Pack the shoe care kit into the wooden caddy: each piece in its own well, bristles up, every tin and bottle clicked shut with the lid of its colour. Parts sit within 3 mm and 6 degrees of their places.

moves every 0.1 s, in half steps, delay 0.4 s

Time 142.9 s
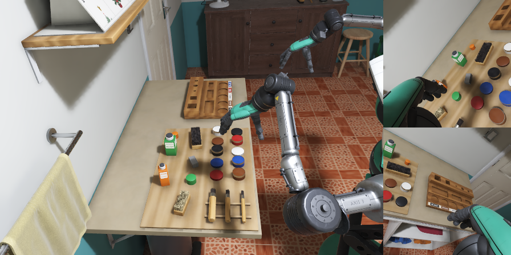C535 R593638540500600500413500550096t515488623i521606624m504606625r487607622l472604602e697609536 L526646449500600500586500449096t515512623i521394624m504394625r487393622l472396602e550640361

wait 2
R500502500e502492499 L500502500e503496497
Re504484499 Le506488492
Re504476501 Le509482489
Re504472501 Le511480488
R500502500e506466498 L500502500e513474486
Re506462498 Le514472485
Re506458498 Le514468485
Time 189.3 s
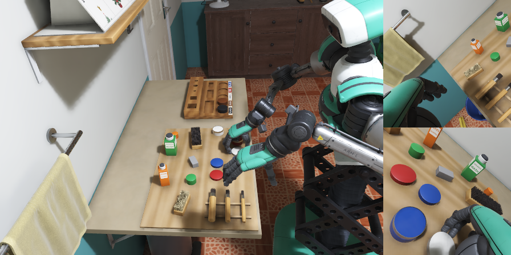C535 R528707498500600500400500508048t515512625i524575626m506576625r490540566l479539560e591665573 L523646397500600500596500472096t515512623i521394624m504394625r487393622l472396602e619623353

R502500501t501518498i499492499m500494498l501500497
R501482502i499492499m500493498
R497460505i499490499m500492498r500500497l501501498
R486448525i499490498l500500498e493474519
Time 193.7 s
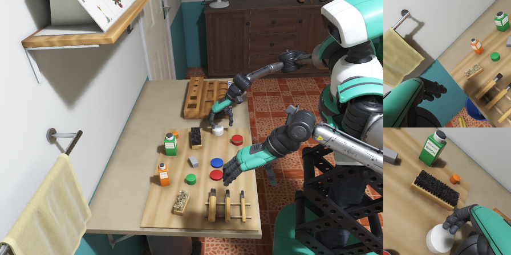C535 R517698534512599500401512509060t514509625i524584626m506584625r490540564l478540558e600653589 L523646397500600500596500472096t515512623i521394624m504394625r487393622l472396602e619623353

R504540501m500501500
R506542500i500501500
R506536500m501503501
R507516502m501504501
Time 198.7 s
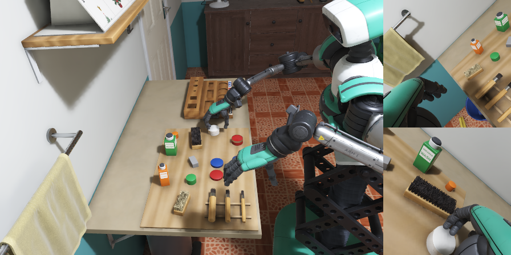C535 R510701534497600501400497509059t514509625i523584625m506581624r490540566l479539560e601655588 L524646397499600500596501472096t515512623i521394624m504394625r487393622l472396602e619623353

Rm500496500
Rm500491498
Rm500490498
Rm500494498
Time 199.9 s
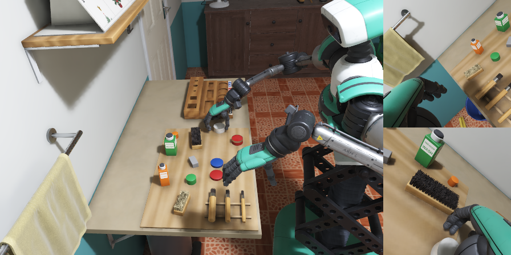C535 R512703536500600501400500509061t514509625i523585625m507584625r490540566l479539560e603655590 L523646397500600500596500472096t515512623i521394624m504394625r487393622l472396602e619623353

hold
Rt501503499i500495500m500496500
Rt501504499m500495500
Rt500504500i500495500
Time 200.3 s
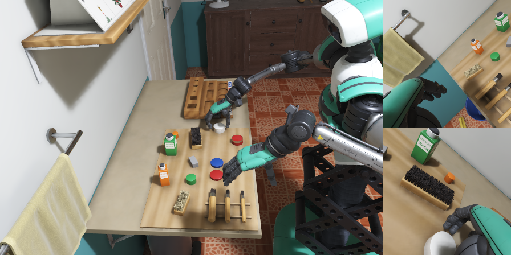C535 R512703539500600501400500509061t514509625i523585625m507584625r490540566l479539560e604654591 L523646397500600500596500472096t515512623i521394624m504394625r487393622l472396602e619623353

Rt500505500i500495500m500495500
Ri501495500m500495500
Rt500504500m500495500
Rt500501500i500500501m499500500
Rt500507499i499498500m500498499r500500498l500500499
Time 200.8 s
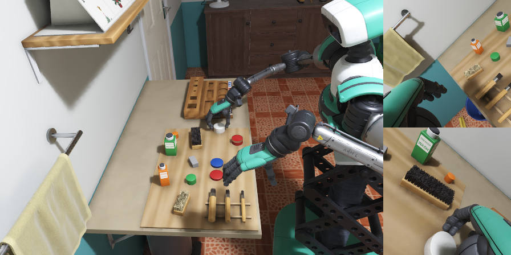C535 R512703539500600501400500509052t515512624i523579625m507580625r490540566l479539560e604654591 L523646397500600500596500472096t515512623i521394624m504394625r487393622l472396602e619623353

Rt501513499i499495500m500495499r500500497l501500497
Rt501516498i499493499m500493498
R501496502r500500497l501501497
R501488502t501515498i499491499m500491498r500500497l501501497
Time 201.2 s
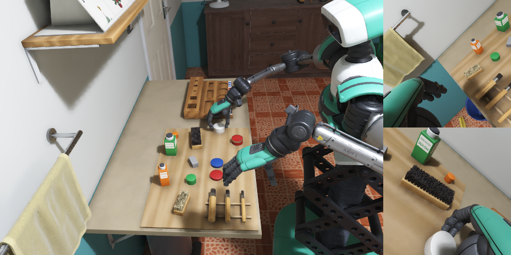C535 R512703539500600501400500509048t515514624i524577626m506577625r490540566l479539560e604654591 L523646397500600500596500472096t515512623i521394624m504394625r487393622l472396602e619623353

R500482500r500500497
R500480500r500500497l500500498
R500482500502500499500t501516498r500500497l500500498
hold
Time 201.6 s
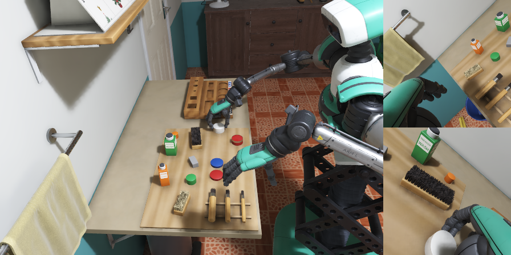C535 R512703539500600501400500509045t515516624i523577626m506577625r490540563l479539556e604654591 L523646397500600500596500472096t515512623i521394624m504394625r487393622l472396602e619623353

Rr500501498l500501498
hold
hold
R499508490496500501500r499501499l500501499
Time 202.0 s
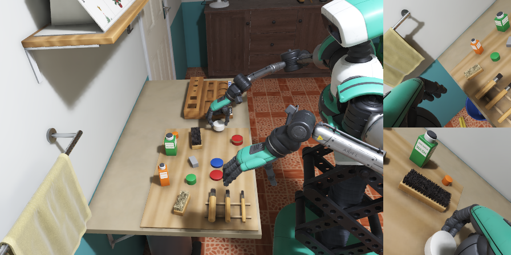C535 R512699539500600501400500509045t515516624i523576626m507576625r491540559l479540553e603653591 L523646397500600500596500472096t515512623i521394624m504394625r487393622l472396602e619623353

R499516482494500502500
R499520482494500502500
R501518489r500501499
R501512496
hold
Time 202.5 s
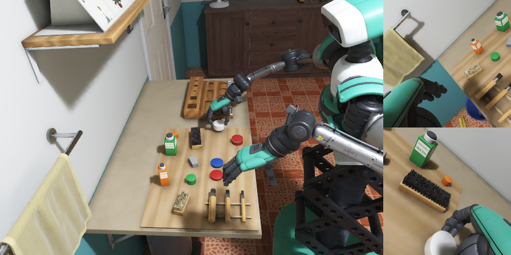C535 R512700538500600500400500509045t515516625i523576626m507576625r490541557l479541552e603654590 L523646397500600500596500472096t515512623i521394624m504394625r487393622l472396602e619623353

hold
hold
R500502500t500508499i500496499m500496499
Rt500501500i500500501m500499500
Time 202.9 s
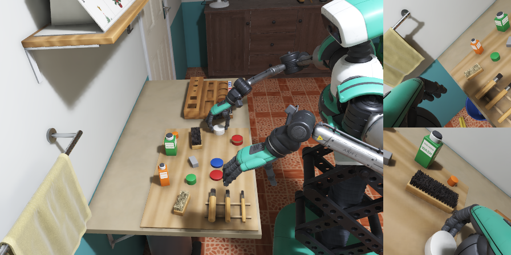C535 R512703536499600498400500509045t515516625i523576626m507576625r490542556l478542551e603656589 L523646397500600500596500472096t515512623i521394624m504394625r487393622l472396602e619623353

Rt500499500i500501500m500501500
Rt500499500i500502500m500502500
Rt500498500i500502500m500502500
R500502500t500497500i500503500m500503500
R500498500t500495500i500506500m500505500r500500503l500499501
R500494500t500497500i500504499r500499504l500498505
R498480501502500499500t500499500m500503500r500497505l500499504e490488503
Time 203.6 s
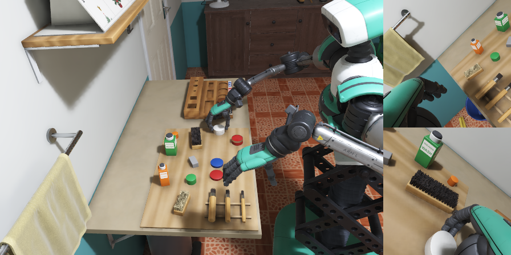C535 R512704536500600498400500509050t515513625i524578626m507578625r490542556l478542551e603656589 L523646397500600500596500472096t515512623i521394624m504394625r487393622l472396602e619623353

R498472501506500498500r500499505l500499503
R499480498r500500504l500500502
R499492498r500501503
Rr500500502l501500502
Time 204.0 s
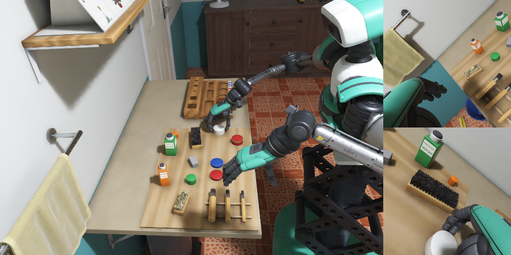C535 R512703536500600498400500509058t515510625i524583625m507582625r490541560l478540554e603655590 L523646397500600500596500472096t515512623i521394624m504394625r487393622l472396602e619623353

Rr500500502
Rt500503500i500497500m500497500l501499503
R501500502t500508500i500491500m500492500r500500501
R501500502502500499500t500512500i500488500m500488500
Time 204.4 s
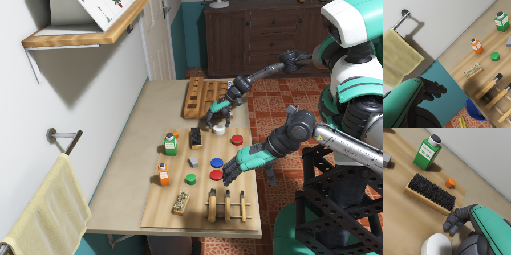C535 R512700536500600500400500509058t515510625i524583625m507583625r490540565l479540558e601654590 L523646397500600500596500472096t515512623i521394624m504394625r487393622l472396602e618623353

Rt500511500i500488500m500488500
Rt500511500i500489500m500489500
Rt500509500i500496500m500495500
Rt500504500i500496500m500496500
Ri500499500m500499500
